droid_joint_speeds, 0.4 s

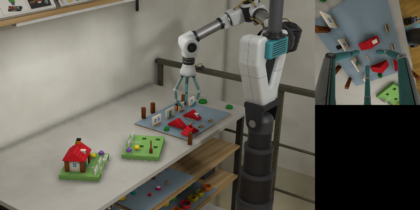R joints 101 40 -120 100 -87 64 107, 496 -135 97, 3 2 -100, -64 77 0, 60, tips 0 -36 199, 31 18 200, -32 18 200. Torso joints 405. Base. Camera -922 1677 1001, 62 -69 -37, -75 -66 0

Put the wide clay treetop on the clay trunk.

[0.04, 0.37, -0.08, -0.33, 0.14, 0.05, -0.73, 0.66, 0.000, 0.000, 0.000, 0.000, 0.000, 0.000, 0.000, 0.000, 0.000, -0.009, 0.000, 0.000, 0.000]
